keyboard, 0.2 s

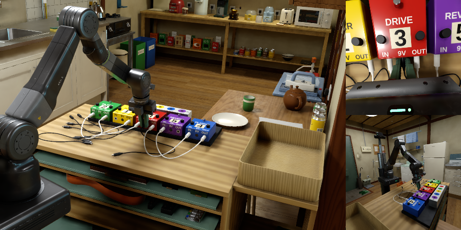R -91 669 1559, 9 97 22, 93 0 -37, 11. Base. Camera 720, 2 37 93, 100 -5 0

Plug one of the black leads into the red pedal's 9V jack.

> d1 r1 w4 x10
